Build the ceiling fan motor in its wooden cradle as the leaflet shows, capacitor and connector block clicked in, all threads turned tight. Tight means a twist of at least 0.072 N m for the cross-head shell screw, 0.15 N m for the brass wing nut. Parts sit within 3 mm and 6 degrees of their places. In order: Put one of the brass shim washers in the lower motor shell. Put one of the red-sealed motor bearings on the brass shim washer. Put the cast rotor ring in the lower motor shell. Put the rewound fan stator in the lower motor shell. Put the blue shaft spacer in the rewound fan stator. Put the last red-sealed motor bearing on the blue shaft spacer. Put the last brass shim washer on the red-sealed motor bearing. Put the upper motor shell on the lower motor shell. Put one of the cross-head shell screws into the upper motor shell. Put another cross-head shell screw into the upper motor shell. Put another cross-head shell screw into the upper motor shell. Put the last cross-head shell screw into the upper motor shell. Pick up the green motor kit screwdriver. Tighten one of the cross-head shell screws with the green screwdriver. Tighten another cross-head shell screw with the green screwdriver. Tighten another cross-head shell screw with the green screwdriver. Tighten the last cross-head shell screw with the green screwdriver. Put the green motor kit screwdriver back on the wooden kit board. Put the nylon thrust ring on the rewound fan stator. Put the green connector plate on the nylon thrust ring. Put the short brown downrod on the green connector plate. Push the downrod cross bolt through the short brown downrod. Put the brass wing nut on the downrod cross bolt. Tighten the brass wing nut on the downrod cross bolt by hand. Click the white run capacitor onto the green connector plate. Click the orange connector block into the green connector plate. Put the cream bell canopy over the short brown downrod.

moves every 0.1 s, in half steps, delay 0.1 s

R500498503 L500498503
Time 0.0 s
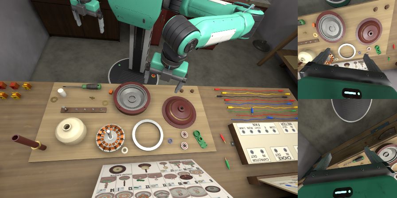C559 R442614412500600501597501474110e355572442 L526606326500600500596500473110e601563381

B504499504
B513498516
B525497531
R501502494 B537496545
B545495555
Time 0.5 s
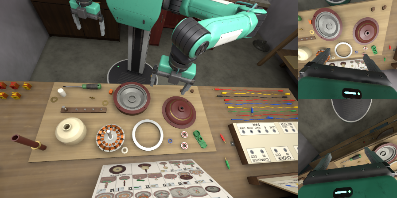C559 R446614399500600500598500483110e357573421 L537606320500600500598500482110e606563381

B549495561
B549495561
B547496558
B540496549
B531497538
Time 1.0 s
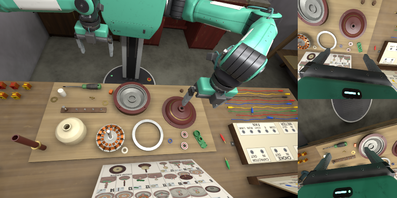C559 R461615365499600501600501504110e369572368 L567606307500600501600500503110e622563383

B519498524
hold
hold
hold
hold
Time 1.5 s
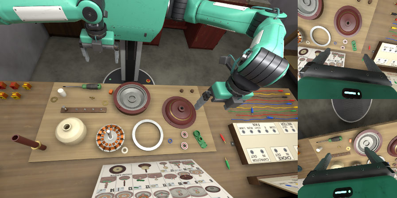C559 R465614360499600500600501508110e373572358 L573605307500600500600500507110e625563384

hold
hold
hold
hold
hold
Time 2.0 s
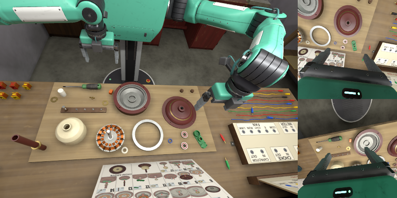C559 R465614359499600500600501508110e373572358 L573606307500600501600500507110e625563383

L496500501
L492504499501498504500
L484508499499496508500
L477510499498496511500e498502497
L467512499499494516500e495496496
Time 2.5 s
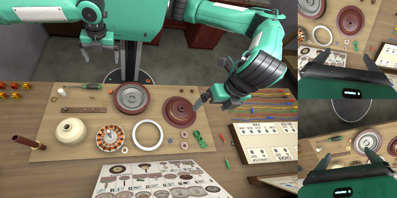C559 R465614359499600500600501508110e373572358 L570608306495600500599505509110e625563383

L459514497499490520500e497502495
L452516495500488524500e497504495
L448516492501484529500e497504495
L443516492500482532500e497504495
L435514492503478535500e498510494
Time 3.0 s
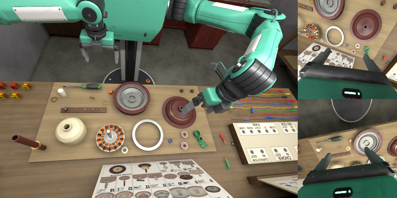C559 R465614359499600500600501508110e373572358 L557613304472596498593528522110e625564383

L431512490505474538500e497510492
L428506487508468543500e497506495
L425500484512462548500e498512494
L426490481517454552500e499512496
L428480477526448558500e499512496
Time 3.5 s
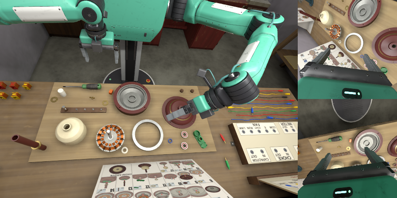C559 R465614359499600500600501508110e373572358 L538614299437577491563557553110e625565382

L434468476535442561500e499512496
L444458473545440564500e502516496
L455448471553440565500e503518498
L465442471563442568500e507524500
L475440468572442571500e506526498
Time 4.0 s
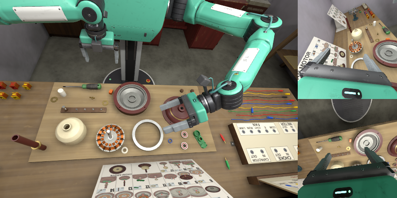C559 R465614359499600500600501508110e373572358 L524603291412539474489537592110e626569382

L489440466578446572500e504520499
L500444466584452573500
L511450463587454575500
L520460462593456579500
L527476462595460580500e506520501
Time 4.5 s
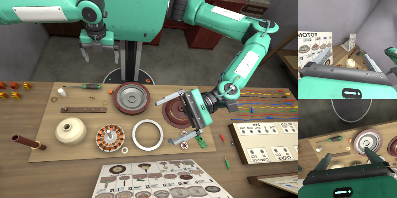C559 R465614359499600500600501508110e373573358 L525590281414508449455442568110e628574383

L532492463598462580500e507518503
L536508465601462581500e508522504
L536522472601464581500e504518502
L533532481600466579500
L531542488604466581500
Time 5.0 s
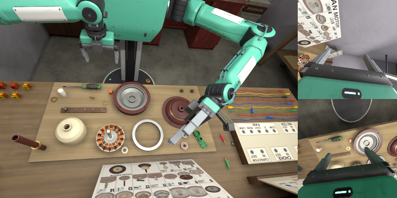C559 R465614359499600500600501508110e373573358 L535594272432509427512404476110e630578385

L524548495603466579500
L515554507603466577500e502518499
L507556517603466574500e497506495
L502558528606464567500
L501562536604462554500
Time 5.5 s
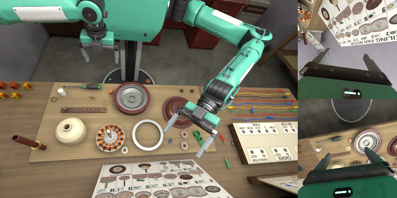C559 R465614359499600500600501508110e373573358 L539609274441539429574490434110e631582385

L506560543597464537500
L514556544584470519500
L526550543572474501500
L536544541558478488500
L545538539549482480500e485486486
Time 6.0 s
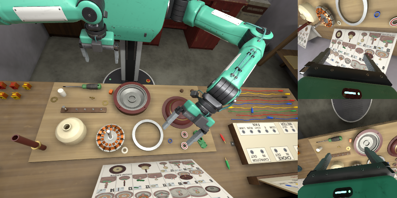C559 R465614359499600500600501508110e373573358 L544624285452576456588539472110e629579383

L551532535542484476500e485486486
L555526532538486473500e486486488
L557518533532486473500
L555510532528488473500
L551504530526490474500
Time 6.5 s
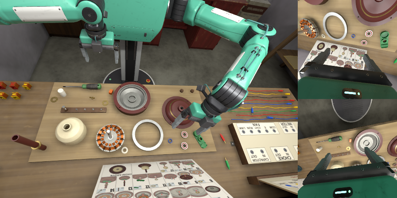C559 R465614359499600500600501508110e373572358 L559630294477595480597523495110e627575381

L546500527523490477500
L542498524519490479500
L538494522517490483500
L529492521514492485500
L524494517511494488500
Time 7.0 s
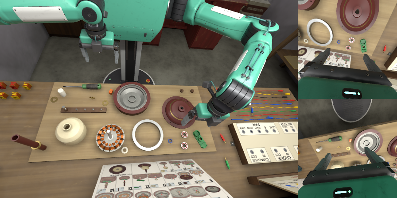C559 R465614359499600500600501508110e373572358 L570630300495600496600505507110e625571380

L516494513509496491500
L511496509505498494500
L506496505502498496500
hold
L500498503
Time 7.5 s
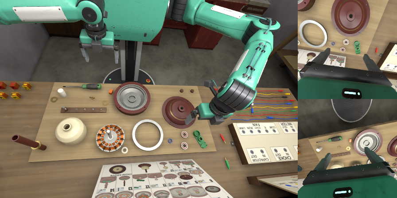C559 R465614359499600500600501508110e373572358 L573629302500600500600500509110e624569380

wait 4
L498496504
hold
L500496503
hold
hold
R498530487500510500460 L496524488500500500460
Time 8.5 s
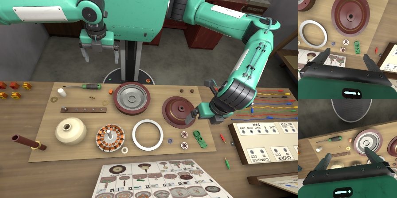C559 R465614359499600500600501508110e373572358 L573629302500600500600500509110e624569380

R498562470500520500460 L495552472500500500460
R497584458500526500460 L490572458500500500460
R497590453499528498461 L489578454500500500467
R497592453499528498500e499544498 L490580455
R498594455498530501500 L493580459
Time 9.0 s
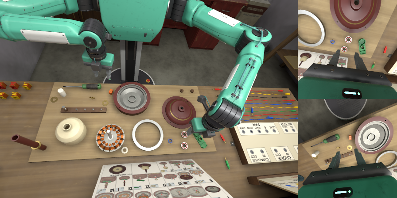C559 R465636348500600501599500485046e372584358 L571648291500600501600500509047e617579371

R498594455498530501500 L494568467
R499594457499528498500 L495554476e471526476
R497582465499524498500 L498536490
R498568477497520500500 L498520497
R501546487497514500500 L501510502
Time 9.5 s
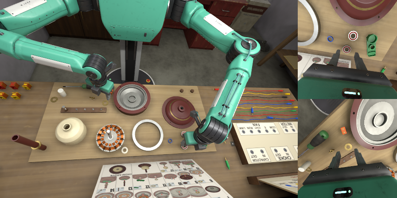C559 R465659338500600500592500462046e374596357 L570661285500600501600500509047e612586367

R501526494497508500500
R499510498500504500500
R498502501500502500500
hold
L498498501
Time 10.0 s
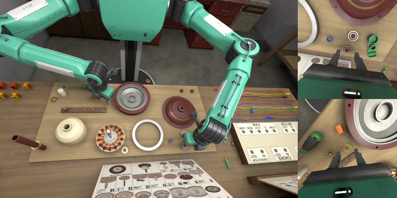C559 R465663337500600500591500458046e374598357 L570662285500600500600500509047e612586367

hold
hold
hold
hold
hold
R500496503
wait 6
R502514506
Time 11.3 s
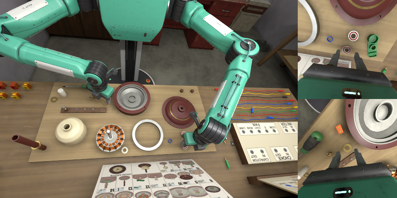C559 R465663337500600500591500458046e374597357 L570662285500600500600500509047e612586367

R503530508
R502532506
R500524503
R500516503
R500510503
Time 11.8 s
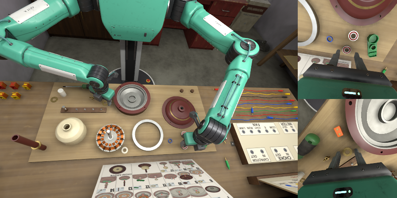C559 R465670338500600500591500458046e374601357 L570662285500600500600500509047e612586367

R498506501
hold
R498502501500500500483
hold
hold
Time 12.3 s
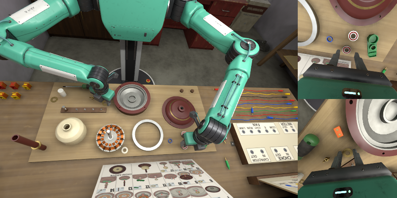C559 R465670338500600500591500458033e374601357 L570662285500600500600500509047e611586367

hold
hold
R500502500499500498494
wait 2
R500464500
R504428502
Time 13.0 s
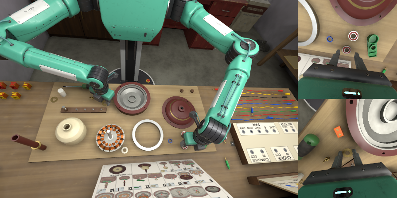C559 R465670338500600500591500458033e374602357 L570662285500600500600500509047e611586367

R523412508
R550418516e542462470
R578446521e572470456
R601476525
R607504527
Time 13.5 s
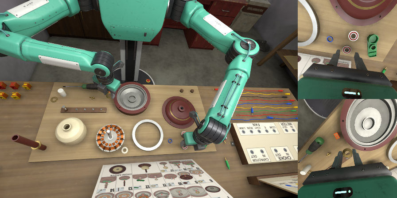C559 R477652341500600500591500458033e387592349 L570662285500600500600500509047e612586367

R604520527
R582538523
R562546518
R534538510
R513526505
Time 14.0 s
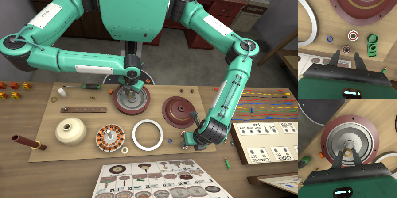C559 R500660347500600500591500458033e407598342 L570662285500600500600500509047e612586367

R501514502
hold
R498500501
hold
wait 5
R498504501 L496512501
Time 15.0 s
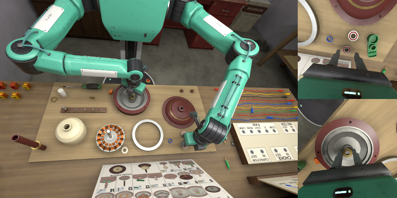C559 R501663347500600500591500458033e408600342 L570662285500600500600500509047e612586367

R497510500 L494528499499500498500
R497512500 L496532501
R498508501 L497524502
R498504504 L497516502
L498510501
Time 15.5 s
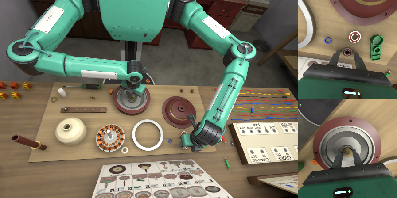C559 R501665346500600500591500458033e408601342 L569668285500600500600500509047e610590366

hold
L500500503
R498500501500500500510 L500498503500500500482
R498500501500500500508
hold
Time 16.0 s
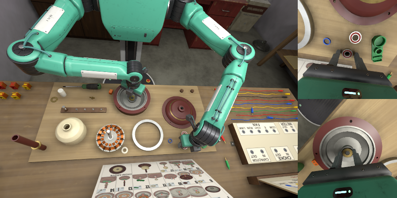C559 R501666346500600500591500458042e408601342 L569670285500600500600500509037e610590366

hold
hold
L497498502500500500495
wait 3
R497470495500496500500 L491476509e499486498
R493444483500492500500 L479456519e502474503
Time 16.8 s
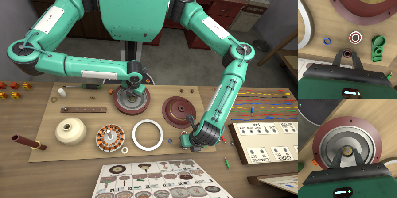C559 R501664346500600500591500459041e407600342 L569668285500600500600500509034e611589366

R483436458500486500500 L456454541e505470504
R472440436500480500489 L433466562
R468442420500478500500 L421472568
R467448415500478500500 L416478572
R466452414498478501500 L417482573
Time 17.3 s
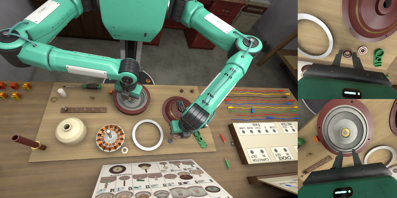C559 R494648328500600500597500475030e402591343 L552659300501600499600500509034e613583368

R467454415498478501500 L417486573e487488492
R466454414500478500500 L417488573e478486486
R466456414500478500500 L417490573e474486484
R467458411497478500500 L417490573
R469462414497478500500 L418492575
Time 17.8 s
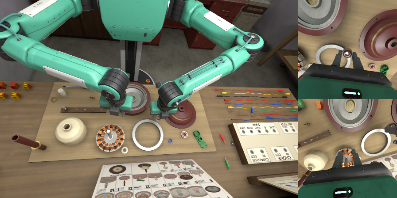C559 R486636304500600500600500496030e401585344 L529657319501600499600499509034e608579365

R473470426498480501500 L419496572
R477480440498484501500 L419500572
R485492462500490500500 L417504573e446498472
R491502480500494500500 L419508572
R495504493 L432514563
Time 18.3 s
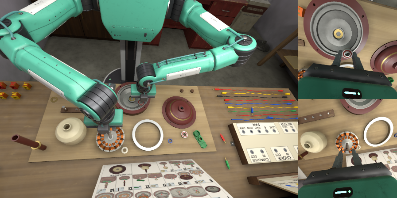C559 R481633290500600501600500509030e404583343 L508657339501600499600499509034e595578358

L447522550
R501500502 L466522531
L484518516
L496510505
L500504503
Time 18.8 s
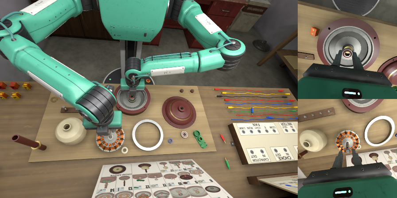C559 R481633289500600500600500509030e404584343 L499662346500600500600500509034e588581355

hold
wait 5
L501500502
L504504502
L505508504
L505508504
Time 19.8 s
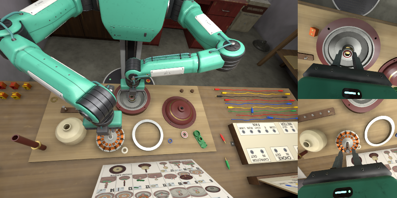C559 R481633289500600500600500509030e404584343 L500663346501600500600500509034e588582355

L504508502
L501508502
L500506503
L500506503
L501504502
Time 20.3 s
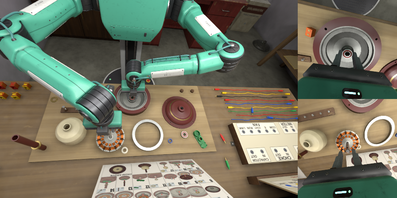C559 R481633289500600500600500509030e404584343 L500666346500600500600500509034e589583355

hold
hold
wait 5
L501498502500500500510
L501498502500500500508
hold
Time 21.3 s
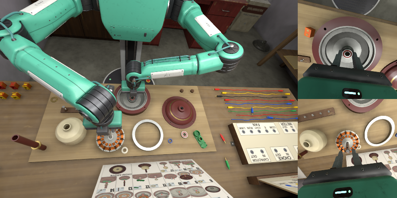C559 R481633289500600500600500509030e404584343 L500666346500600500600500509043e589584355

hold
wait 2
L502476496
L508456484e512472506
L522456455e519474509
L536472426500500500540e521490509
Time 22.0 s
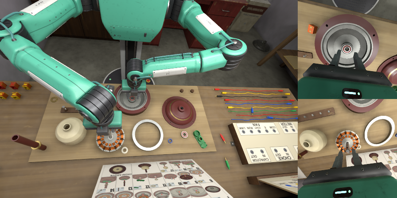C559 R481633289500600500600500509030e404584343 L502660341500600500600500509042e591580356

L543486411500500500540e520502508
L544496406500500500540e513506505
L543500408500502500521
L543500408
R500496503 L543504408
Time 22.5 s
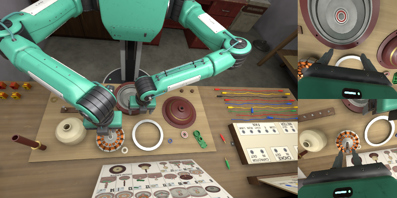C559 R481633289500600500600500509030e404584343 L514659316500600501600500508090e595581357

L541508410
L535512424e485516493
L528512439e483510493
L516514464
L507514483
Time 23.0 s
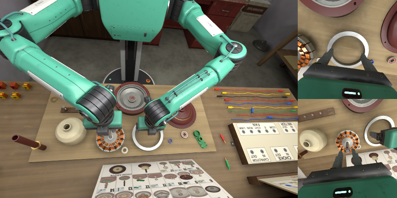C559 R481633289500600500600500509030e404584343 L523662297500600501600500508090e592585356

L504508495
L500502500
hold
hold
hold
hold
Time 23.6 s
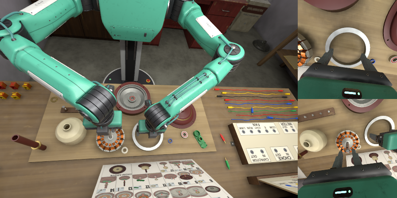C559 R481633289500600500600500509030e404584343 L523664296500600500600500508090e591586356

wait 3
L501516502
L502532503498498501500
L502534503
L502520503
L501508504
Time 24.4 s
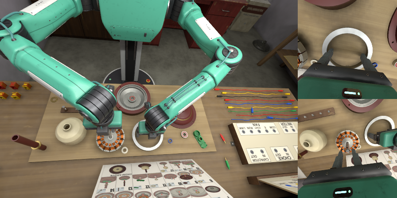C559 R481633289500600500600500509030e404584343 L523670296500600500600500509090e591589356

L500502503499500498520
L500500503
L500498503500500500500
hold
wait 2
L499466508
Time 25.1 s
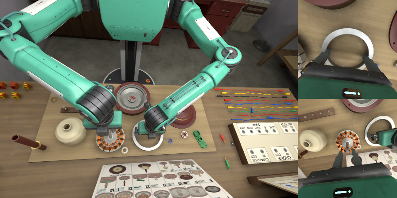C559 R481633289500600500600500509030e404584343 L523671297500600499600500509107e591589356

L494434519
L480416541e509450506
L468424566
L461444584
L455466593
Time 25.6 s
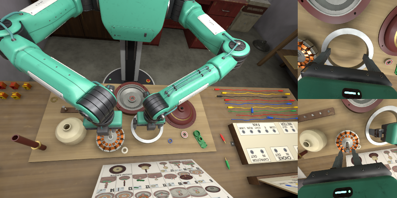C559 R481633289500600500600500509030e403583343 L518656307500600499600500509107e595579358

L455484596e498486501
L454492598e494488499
L454500598e487494495
L455504596e480496492
L461510586
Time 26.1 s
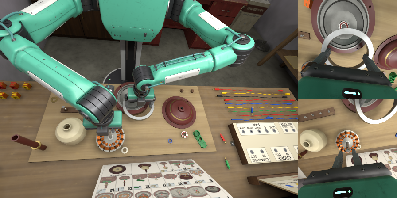C559 R481633289500600500600500509030e404584343 L506654333500600499600500509107e593576357

L468512569
L479512547
L488510525
L497504510
hold
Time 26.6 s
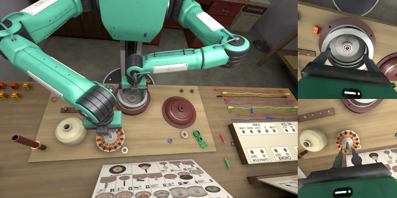C559 R481633289500600500600500509030e404584343 L500658346500600499600500509107e589578356

hold
hold
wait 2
L500498503
L500502503
L500506503
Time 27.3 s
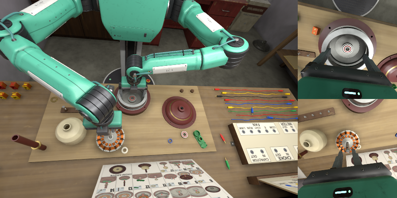C559 R481633289500600500600500509030e404584343 L500659346500600499600500509107e589579356

L500506503501500502500
L500506503
L501504502500500500500
L500504503
L500504503
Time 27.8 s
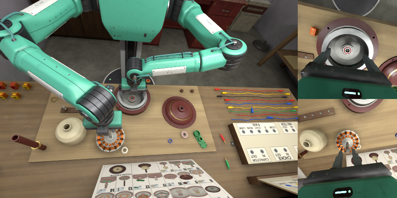C559 R481633289500600500600500509030e404584343 L500662346500600500600500509107e589581355

L501504502
L501504502
hold
L500498503
hold
